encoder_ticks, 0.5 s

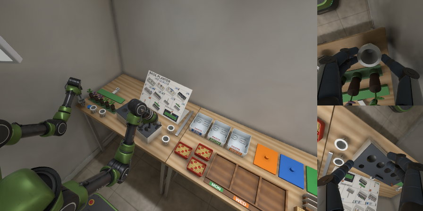R joints -8 35 110 -28 -114 -136, 620 -172 206, 10 16 -98, -63 77 7, 73, tips 0 -46 146, 12 45 147, -12 44 147. L joints 27 35 80 -27 -84 -141, 614 549 58, -1 0 -100, 33 94 0, 47, tips 0 32 145, 12 -33 146, -12 -33 146. Torso joints 578. Base. Camera 163 -526 976, 60 38 -71, 55 -83 2
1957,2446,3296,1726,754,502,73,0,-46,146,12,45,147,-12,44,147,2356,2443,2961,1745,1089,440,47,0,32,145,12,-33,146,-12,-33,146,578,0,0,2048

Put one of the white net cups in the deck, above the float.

1958,2445,3296,1726,754,502,74,0,-46,146,12,45,147,-12,45,147,2347,2469,3012,1755,1024,394,32,0,24,144,12,-26,145,-12,-26,146,578,0,0,2048
